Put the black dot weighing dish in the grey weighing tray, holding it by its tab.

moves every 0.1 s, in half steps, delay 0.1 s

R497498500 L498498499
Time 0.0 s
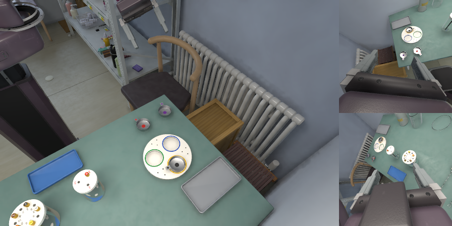C553 R396595283574566509477538410094e348488284 L485592390546567441411535470094e441488412

L498502493500496503500
R498500499 L499506482501492508500
L501510467502486514500
L499514456503480518500
L499518448504476521500
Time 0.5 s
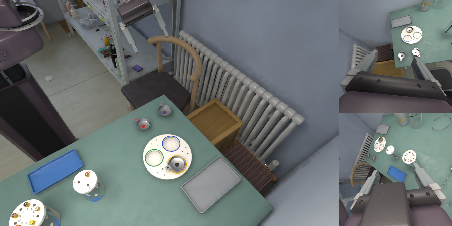C553 R396595283574566509477538410094e348488284 L486595385545571445411528464094e442487408

L498518445502474522497
L495520442502472522500
L497520443504472521495
L496522441502470520500
L498520439503470518494
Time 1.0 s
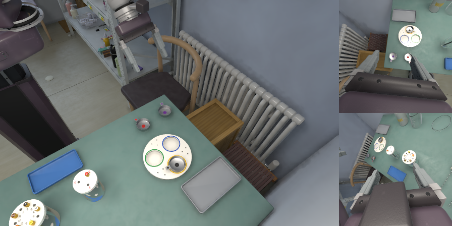C553 R396595283574566509477538410094e348488284 L485601370541582459419512442086e446486392

L498522439503470518500
L498522439502468517494
L499522440502468514500
L498522439503466512494
Re501500498 L499518448504470508500e484518443
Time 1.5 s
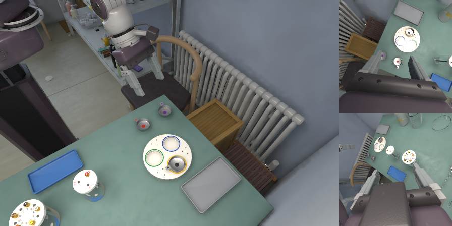C553 R396595283574566509477538410094e348488284 L485608353537589474439502421068e447488374

L499512460502478504500
L498510470500484503500
L498508473500484503500
L497512469500482503495
L494518459502476504500
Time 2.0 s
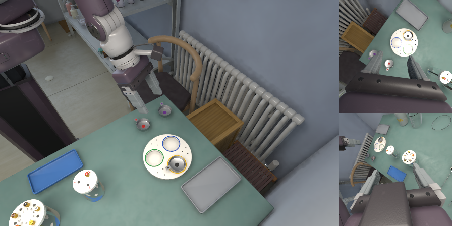C553 R396595283574566509477538410094e348488284 L486612343537591483456501410063e435496366

L497524449503470503494e472556475
Re505500494 L503526446503466500500e512532453
R501500498e504500495 L506530441501464496494e513536449
Re503500497 L505532443501464493500e509546451
L504530444499464492494
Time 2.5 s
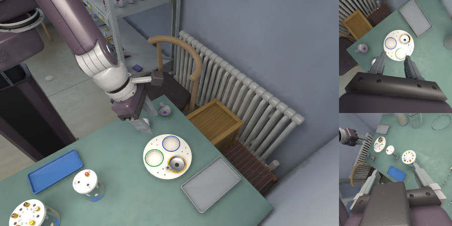C553 R396595283574566509477538410094e348488283 L487619329541591498484505401051e427512359

L503532448499464492500e515544443
Re503500497 L505534453500466490495e520540437
Re504500495 L508538452499466489500e519546435
Re504500495 L511540455497466488496e514556442
L513542462498466486500
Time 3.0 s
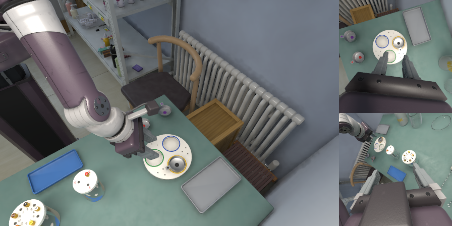C553 R396595283574566509477538410094e349488282 L489628315548587513518505402036e431524343

L514542470500468487500
L513542480500472487500
L512538492499476489500
L510532500499482492500
L508524506499488494500
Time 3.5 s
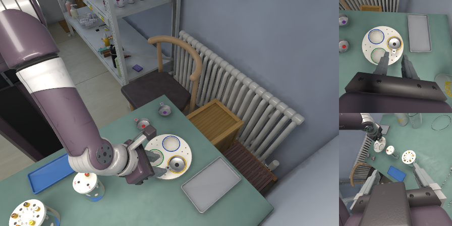C553 R396595283574566509477538410094e349488282 L493639308552581527544501410036e433541332

L503512505
hold
hold
hold
hold
hold
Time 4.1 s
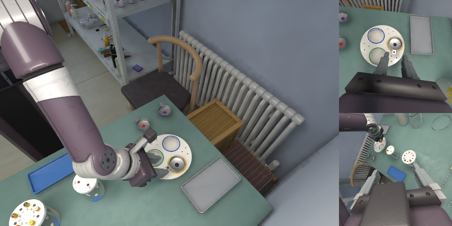C553 R396595283574566509477538410094e349488282 L494641309553580529547501412036e434545331

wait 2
L508512512498498499500
L518528519
L524538522
L523538519500498500500
L519528515
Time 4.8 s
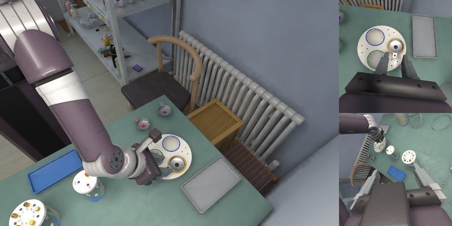C553 R396595283574566509477538410094e349488282 L497647312553580529548500412036e437550332

L511516509
hold
L499500502
hold
L499498502
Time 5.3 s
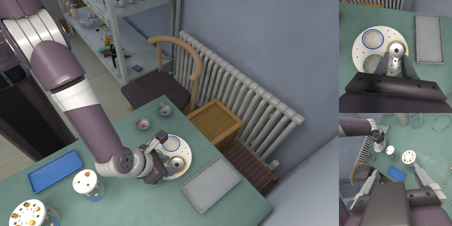C553 R396595283574566509477538410094e349488282 L500651314552580529549500413036e439554333

L499498502498500499472
L499498502
hold
hold
hold
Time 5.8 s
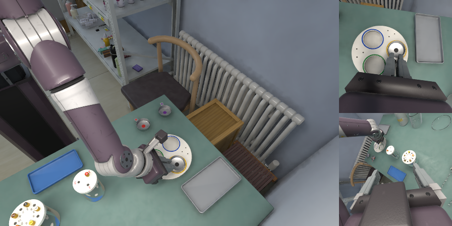C553 R396595283574566509477538410094e349488282 L500651314553580529549499413011e439554333

L499498502500500500497
L499498502500500500497
L499498502500500500504
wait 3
L499486502
L500474500500502500500
L506460499500508500500
L514450496502516501500
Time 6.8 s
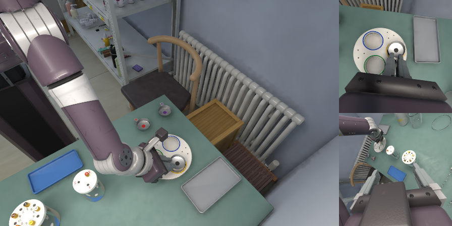C553 R396595283574566510477538410094e349488282 L500648313553580528547499412011e438552333

L533452488502524501500
L552464483501530498500
L563480479500532497500
L566490476498532499500
L566502476500532500500
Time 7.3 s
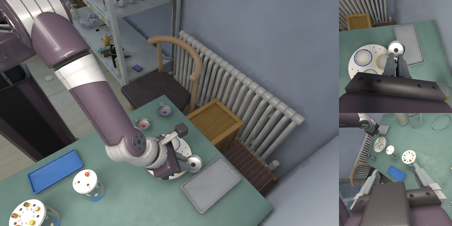C553 R396595283574566509477538410094e349488282 L513639309558580515524500403011e442545336

L563512476500534497500
L551522482500530497500
L537528486498526499500
L520530491498518499500
L507526495498512499500
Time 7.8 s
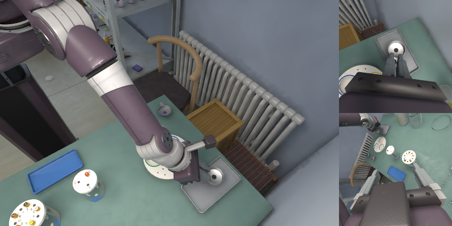C553 R396595283574566509477538410094e349488282 L527645303560580500498501400011e451552337

L500514500
hold
L497498500
hold
L497500500
L497508500
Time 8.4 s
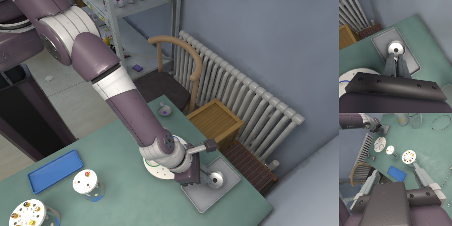C553 R396595283574566509477538410094e349488282 L527648303560580497495500400011e452556337

L498516499
L498514499
L497510500
L497502500
hold
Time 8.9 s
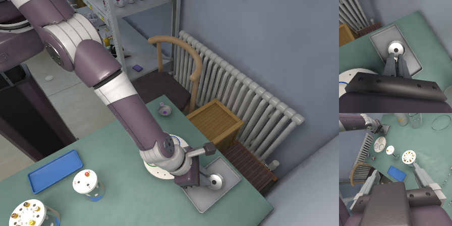C553 R396595283574566509477538410094e349488282 L527651302560580497495500400011e452559337

hold
hold
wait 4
L497498500500500500516
hold
hold
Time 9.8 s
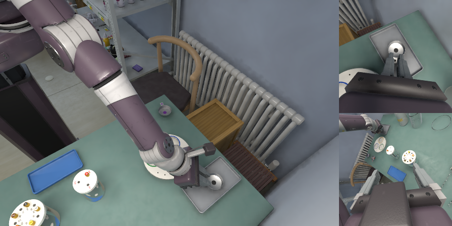C553 R396595283574566509477538410094e349488282 L527651302560580497495500400027e452559337

hold
L493482502
L482458503
L472432503500500500540
L465410502
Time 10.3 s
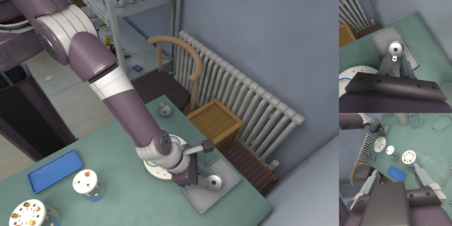C553 R396595283574566510477538410094e349488282 L525646303560580497494500400030e451555337

L465408502500500500540
L470420502500500500527e474432510
L479446504502500501500
L490476502
hold
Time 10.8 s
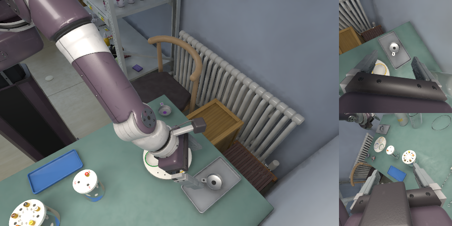C553 R396595283574566510477538410094e349488281 L518627303561579496494500400094e444535340

hold
L497496500
hold
hold
L497496500
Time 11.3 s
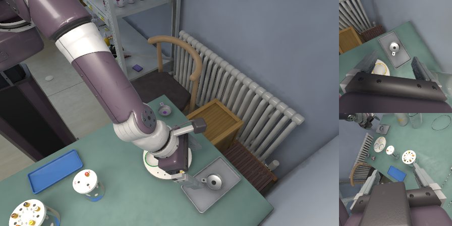C553 R396595283574566509477538410094e349488281 L518627303560580497494500400094e444535340

hold
hold
hold
hold
hold
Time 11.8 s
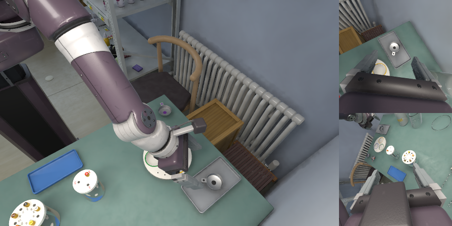C553 R396595283574566509477538410094e349488281 L518627303560580497494500400094e444535340

hold
hold
hold
hold
hold
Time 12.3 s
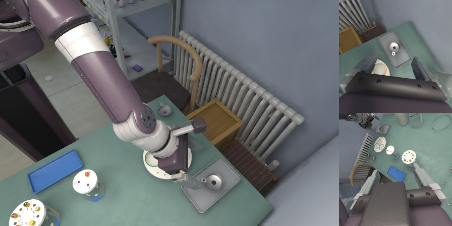C553 R396595283574566509477538410094e349488281 L518627303560580497494500400094e444535340

done
